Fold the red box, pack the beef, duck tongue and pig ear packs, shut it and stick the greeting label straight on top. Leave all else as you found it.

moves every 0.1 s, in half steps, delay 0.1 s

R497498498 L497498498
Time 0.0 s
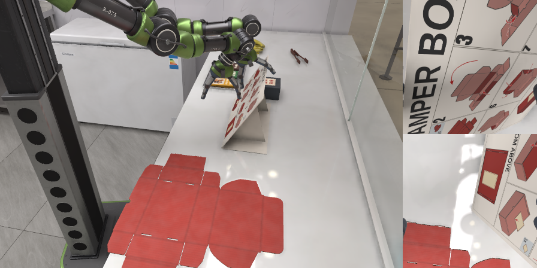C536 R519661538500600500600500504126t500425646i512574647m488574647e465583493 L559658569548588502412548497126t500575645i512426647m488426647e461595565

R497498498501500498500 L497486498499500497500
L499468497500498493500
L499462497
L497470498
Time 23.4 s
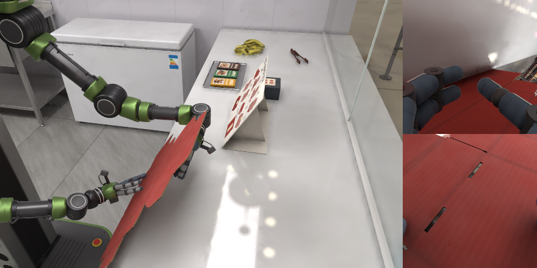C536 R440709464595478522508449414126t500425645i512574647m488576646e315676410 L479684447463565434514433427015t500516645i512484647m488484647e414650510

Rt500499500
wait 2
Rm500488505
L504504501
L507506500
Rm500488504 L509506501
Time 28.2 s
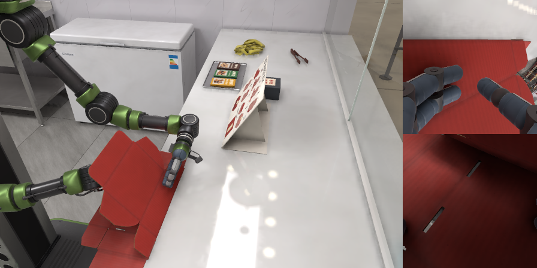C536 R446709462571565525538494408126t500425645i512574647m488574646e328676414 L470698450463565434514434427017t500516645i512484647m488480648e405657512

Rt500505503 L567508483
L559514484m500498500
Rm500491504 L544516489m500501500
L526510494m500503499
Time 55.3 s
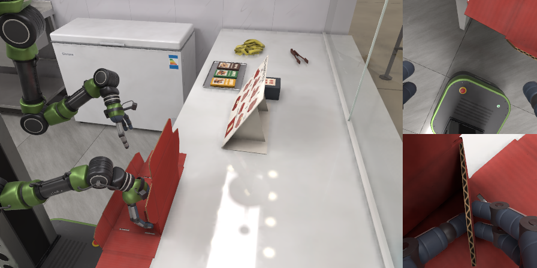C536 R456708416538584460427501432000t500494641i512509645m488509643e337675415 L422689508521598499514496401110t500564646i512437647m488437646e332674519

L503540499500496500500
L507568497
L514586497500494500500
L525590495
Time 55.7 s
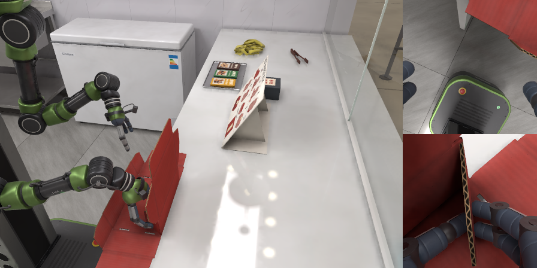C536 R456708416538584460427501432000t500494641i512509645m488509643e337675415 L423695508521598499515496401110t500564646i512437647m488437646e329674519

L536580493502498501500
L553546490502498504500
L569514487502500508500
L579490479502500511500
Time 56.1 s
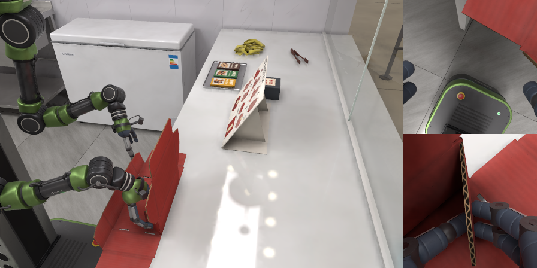C536 R456708416538584460427501432000t500494641i512509645m488509643e337675415 L429707507520598500517497402110t500564646i512437647m488437646e334675520

L581478470503502514500
L574474456504502512500
L564474442502504511500t500500499
L549478427502506508500
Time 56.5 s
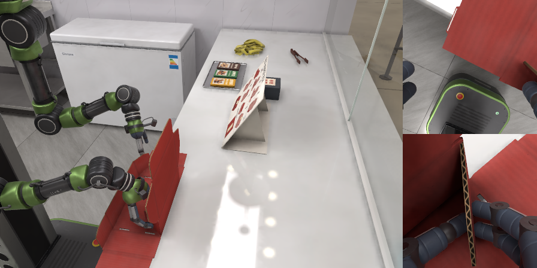C536 R456708416538584460427501432000t500494641i512509645m488509643e337675415 L441704502513599501516499401109t500564646i512437647m488437646e351676521

L533484416502506508500t500501499
L513490410502510508500
L494496409503514509500
L473504419502516511500
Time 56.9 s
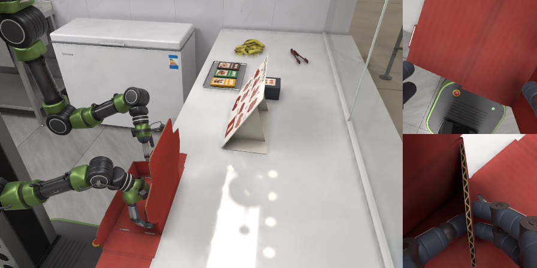C536 R456708416538584460427501432000t500494641i512509645m488509643e337675415 L446701490508600502512501401109t500563645i512437647m488437646e360675519

L456510429502514511500t500502500
L449512444500510510500
L455512460502508508500
L483502486501502503500
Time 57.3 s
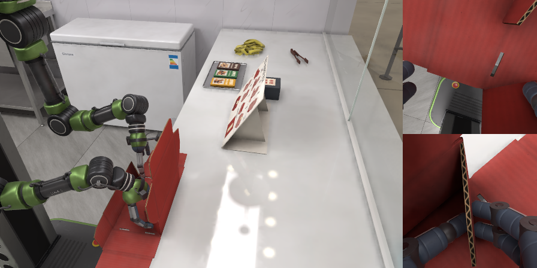C536 R456708416538584460427501432000t500494641i512509645m488509643e337675415 L440703479503600503505503400110t500564645i512437647m488437646e359675518

L512490511498498499500
L539480536497494493500
L549474553497490491500
L545470569498486489500
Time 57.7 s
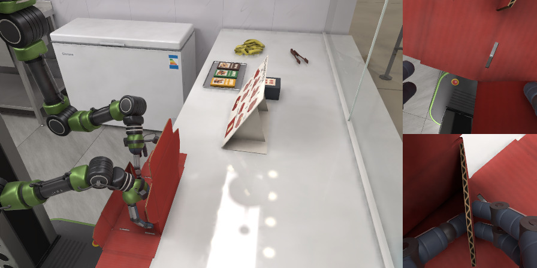C536 R456708416538584460427501432000t500494641i512509645m488509643e337675415 L441701481504600503506503400111t500565645i512437647m488437646e361675518

L530470581498484489500
L510472589497486491500t500499500
L489472591498490492500
L457464592497492486500
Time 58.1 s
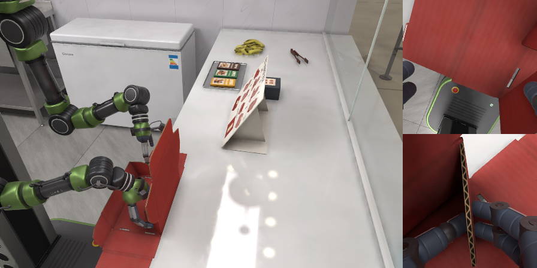C536 R456708416538584460427501432000t500494641i512509645m488509643e337675415 L446697493509600501514500401110t500565645i512437647m488437646e359675520

L431458588496494481500t500496500i500504500m500505500
L423468578485496475500t500488500i500512500m500512500
L432488568473498472500t500488500m500512500
L455516556459498468500t500488500i500511500m500512500
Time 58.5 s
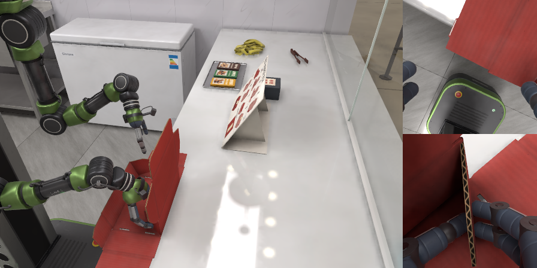C536 R456708416538584460427501432000t500494641i512509645m488509643e337675415 L436691507520598497516493402096t500557646i512444647m488445646e343676520

L472538549449498465500t500488500i500512500m500513500
L485550543441498462500t500488500i500512500m500512500
L491560538441498462500t500499500i500501500m500501500
L495580528453498466500t500491499i500506500m500507500
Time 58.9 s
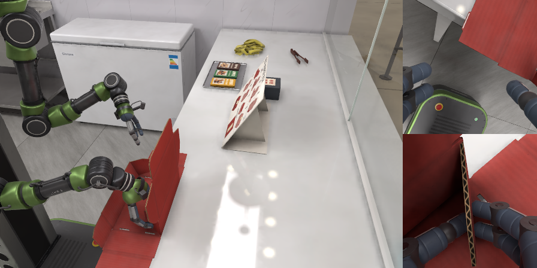C536 R456708416538584460427501432000t500494641i512509645m488509643e337675415 L432696514537588471512464408068t500543646i512457647m488459646e332674512

L498598521467498473500t500497500i500503500m500503500
L500600510482498480500t500492500i500506500m500506500
L499586504492498487500t500482497i500515498m500515498
L500558500t500501500i500502500m500501500
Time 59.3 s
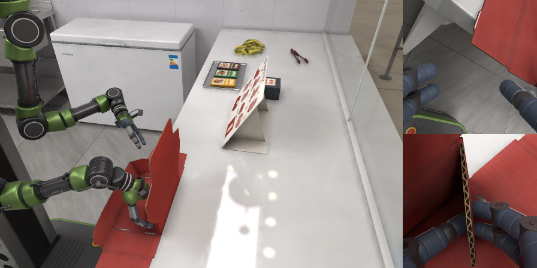C536 R456708416538584460427501432000t500494641i512509645m488509643e337675415 L432710517550574456506446416059t500537645i512461647m488463646e331673509

Lt500505500m500497500
hold
hold
hold
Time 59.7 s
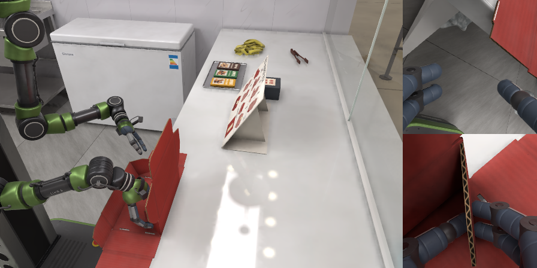C536 R456708416538584460427501432000t500494641i512509645m488509643e337675415 L432716517552573456505445416059t500539645i512463647m488463646e331673508

hold
L503516499499500497500
L504536501499500494500
L511558498498500492500
L519570496498500492500
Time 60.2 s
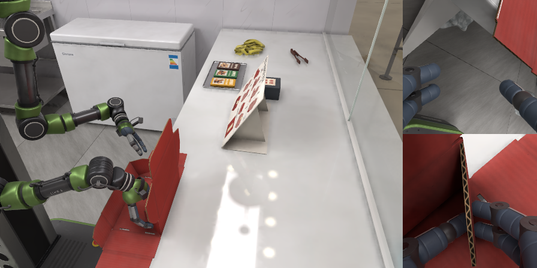C536 R456708416538584460427501432000t500494641i512509645m488509643e337675415 L432719517553572455504445417060t500539645i512462647m488462646e332674509

L530564491
L541550486501500496500
L549536485
L550528483
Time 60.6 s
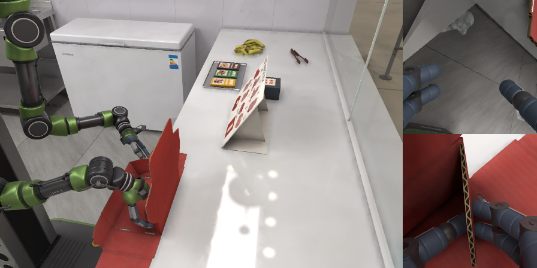C536 R456708416538584460427501432000t500494641i512509645m488509643e337675415 L437728516555570455502444417060t500539645i512462647m488462646e336675513

L548516487500502500500
L542500492
L532472502497502501500
L519448511494504501500
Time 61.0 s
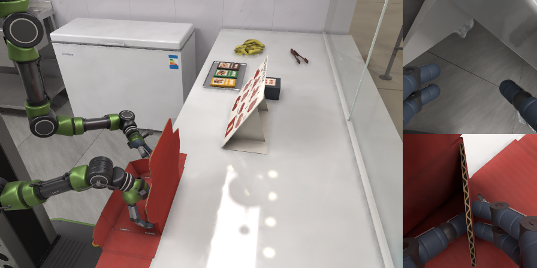C536 R456708416538584460427501432000t500494641i512509645m488509643e337675415 L444730514555570454501445417060t500539645i512462647m488462646e341675516

L511428512493506503500
L508418510491508506500
L506416502489510509500
L504414493485514514500t500500501
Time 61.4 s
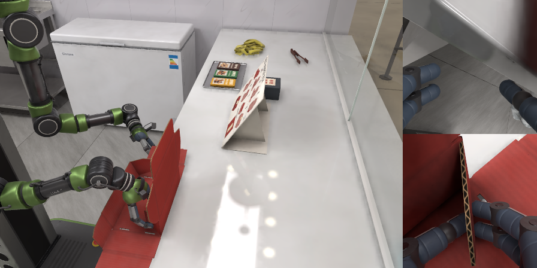C536 R456708416538584460427501432000t500494641i512509645m488509643e337675415 L446720516552569450500441419059t500539645i512462647m488462646e343676517

L508414481484516516500
L513414470485516519500
L522418457485514519500t500502500
L532422449488512518500
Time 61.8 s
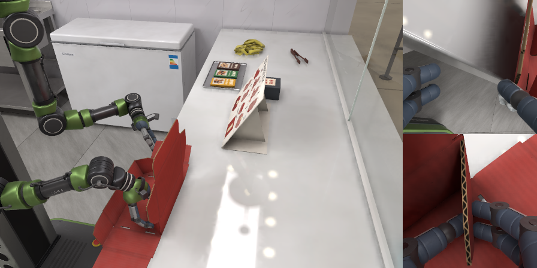C536 R456708416538584461427502432000t500493641i512509645m488508642e338675415 L447706513542569441499435424057t500537646i512462647m488462646e348676520

L548436443488512514500t500504500
L564450442489512509500
Rt500508497i500493497m500498501 L576462441487514505500t500504500
L580466439487514505500
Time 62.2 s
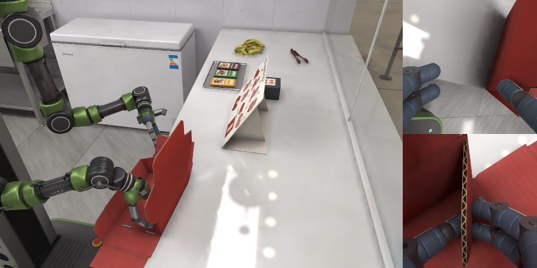C536 R457709416538584461427502432000t500492642i512509645m488506642e338675415 L455697504533568434499430428059t500539646i512462647m488462646e358675524

L570468432487516501500
L559468424488518497500
L546470415488520492500
L535472410490520490500
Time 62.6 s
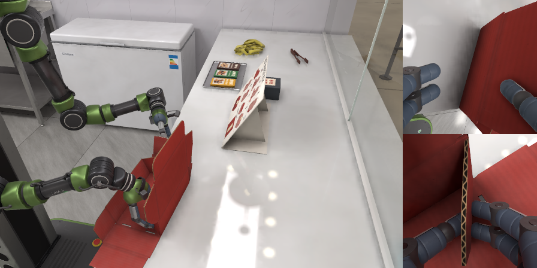C536 R456709416538584461426502432000t500492642i512508645m488506642e337675415 L466692494526563427493425434061t500540646i512462647m488462646e370673526

L526476419491520492500t500501500
L519480433493516493500
L512486457
hold
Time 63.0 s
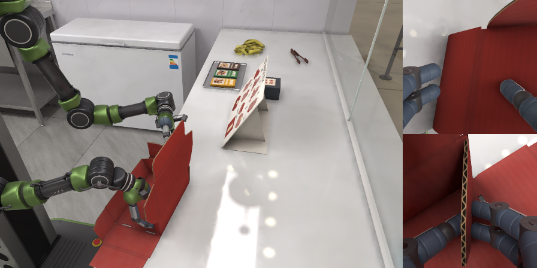C536 R456709416538584461426502432000t500492642i512508645m488506642e337675415 L471688481521558421483423439061t500540646i512462647m488462646e377672524

hold
Rt500510496i500493498m500500502 Lt500501500
Lt500500499
Lt500499500
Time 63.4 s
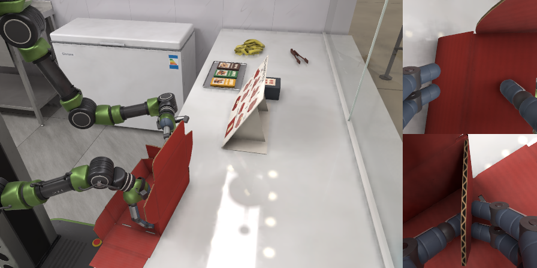C536 R456709416538584461427502432000t500492642i512509645m488506642e337675415 L471687480520557421482423439060t500540645i512462647m488462646e377672524

hold
hold
L499502487500508493500
L500504476503516485500
L502508458505530475500
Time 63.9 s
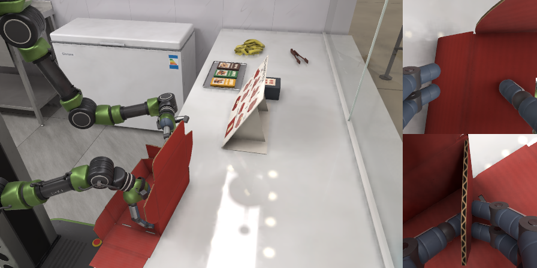C536 R456709416538584461427502432000t500492642i512508645m488506642e337675415 L471687479520557420480423440060t500539645i512462647m488462646e379671524

L500510447508534467500t500505500i500496500m500496500
L493516447518514466500t500507500i500495500m500495500
Rt500508497i500493497m500498500 L481520453527484470500t500504500i500499500m500499500
L472524459535460473500
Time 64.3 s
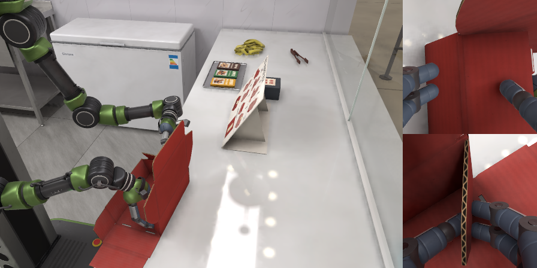C536 R457708416538584461426502432000t500492642i512509645m488506642e337675415 L471689472519559421460431439066t500542645i512459647m488459646e380671522

L468526466541448475500
L476528472549458470500
L482532476559474467500t500496501i500504500m500504501
L492534483562488469500t500495500i500505500m500505500
